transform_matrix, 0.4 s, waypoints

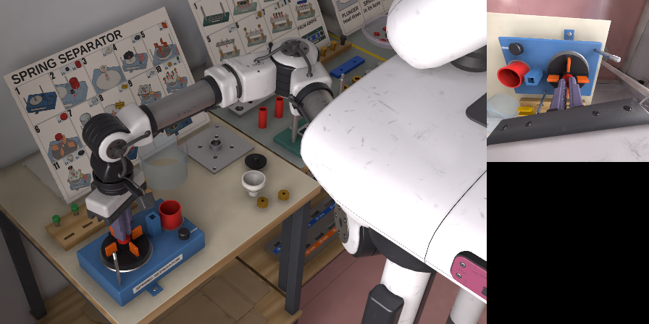R 651 183 106, 0 1 -100, -28 96 1, 7. Base. Camera -70 582 989, 53 -53 -67, -70 -71 0
matrix: -0.960 -0.282 -0.001 0.651 -0.282 0.959 0.013 0.183 -0.002 0.013 -1.000 0.106; gripper: 0.007
base: 0.000 0.000 0.000

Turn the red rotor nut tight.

matrix: -0.491 -0.871 -0.003 0.651 -0.871 0.491 0.008 0.183 -0.005 0.006 -1.000 0.103; gripper: 0.009
base: 0.000 0.000 0.001
